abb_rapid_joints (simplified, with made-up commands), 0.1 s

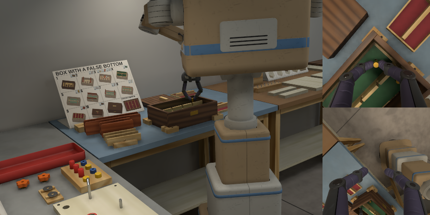R joints 116 35 -114 133 -69 9 15, 292 -237 1073, 0 0 -100, -99 16 0, 34, tips 0 -25 146, 0 25 147. L joints 83 13 -113 82 -57 -14 -125, 441 136 909, 21 -5 -98, -24 -97 0, 7, tips 0 12 145, 0 -12 146. Torso joints 631. Base. Camera -1376 326 1381, 96 -2 -27, -4 -100 -7
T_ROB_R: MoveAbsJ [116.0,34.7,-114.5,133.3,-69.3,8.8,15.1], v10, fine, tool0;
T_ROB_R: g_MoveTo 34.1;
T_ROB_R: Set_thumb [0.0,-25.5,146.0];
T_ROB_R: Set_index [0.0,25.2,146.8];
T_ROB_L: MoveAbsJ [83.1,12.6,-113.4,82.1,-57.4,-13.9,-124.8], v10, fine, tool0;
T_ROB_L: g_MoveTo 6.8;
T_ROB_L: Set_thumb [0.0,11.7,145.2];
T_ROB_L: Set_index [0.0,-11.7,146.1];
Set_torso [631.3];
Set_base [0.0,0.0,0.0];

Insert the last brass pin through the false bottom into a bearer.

T_ROB_R: g_MoveTo 34.2;
T_ROB_R: Set_thumb [0.0,-26.3,146.7];
T_ROB_R: Set_index [0.0,26.0,147.0];
T_ROB_L: MoveAbsJ [83.1,12.9,-113.4,82.5,-57.3,-14.1,-124.9], v20, fine, tool0;
T_ROB_L: g_MoveTo 0.0;
T_ROB_L: Set_thumb [0.0,-3.0,138.2];
T_ROB_L: Set_index [0.0,10.9,134.5];
Set_base [0.0,-0.1,0.0];
